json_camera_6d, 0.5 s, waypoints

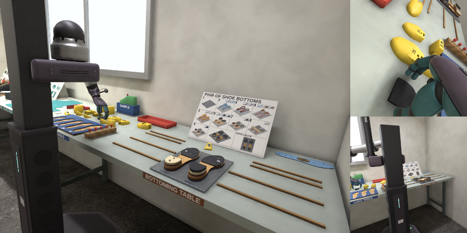R -527 -8 1431, -6 97 22, 78 18 -60, 65, tips 15 7 125, 24 87 125, 6 87 126, -10 40 66, -21 39 59. Base. Camera 378, 7 -97 -23
{"arm": {"position": [-0.527, -0.008, 1.431], "rotation": [0.623, -0.133, 0.771, 0.780, 0.182, -0.598], "gripper": 0.065, "thumb": [0.015, 0.007, 0.125], "index": [0.024, 0.087, 0.125], "middle": [0.006, 0.087, 0.126], "ring": [-0.010, 0.040, 0.066], "little": [-0.021, 0.039, 0.059]}, "base": [0.000, 0.000, 0.000]}

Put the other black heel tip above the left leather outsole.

{"arm": {"position": [-0.529, 0.006, 1.433], "rotation": [0.623, -0.132, 0.771, 0.779, 0.193, -0.596], "gripper": 0.063, "thumb": [0.015, 0.009, 0.125], "index": [0.024, 0.084, 0.125], "middle": [0.006, 0.084, 0.125], "ring": [-0.010, 0.040, 0.066], "little": [-0.021, 0.039, 0.060]}, "base": [0.000, 0.000, 0.000]}
